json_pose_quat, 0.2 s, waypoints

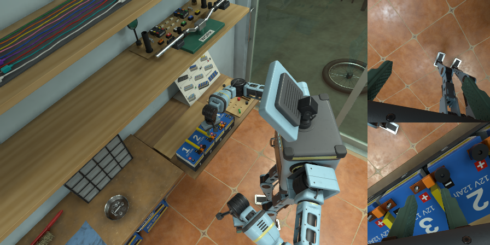R 454 -171 156, 0 0 -100, 81 58 0, 36. L 313 382 229, 0 0 -100, 15 -99 0, 104. Base. Camera 357 728 1474, 17 -59 -79, -98 -10 -14
{"right": {"position": [0.454, -0.171, 0.156], "rotation": [0.000, -0.456, -0.890, -0.001], "gripper": 0.036}, "left": {"position": [0.313, 0.382, 0.229], "rotation": [0.001, 0.997, 0.077, 0.001], "gripper": 0.104}, "base": [0.000, 0.000, 0.000]}

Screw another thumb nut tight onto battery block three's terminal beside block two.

{"right": {"position": [0.437, -0.222, 0.157], "rotation": [0.000, -0.314, -0.949, -0.002]}, "left": {"position": [0.312, 0.381, 0.229], "rotation": [0.000, 0.997, 0.077, 0.001]}}
